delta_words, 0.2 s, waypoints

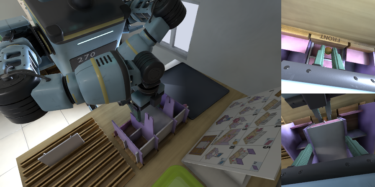R 13 444 317, 0 100 0, 75 0 66, 91. L -27 525 364, 46 72 -53, 75 0 66, 20. Base. Camera 1322, -3 73 68, 100 4 0

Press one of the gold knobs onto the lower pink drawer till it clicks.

R down 1 L right 1 down 1 near 1 tipaway 0 close 19 B500500500
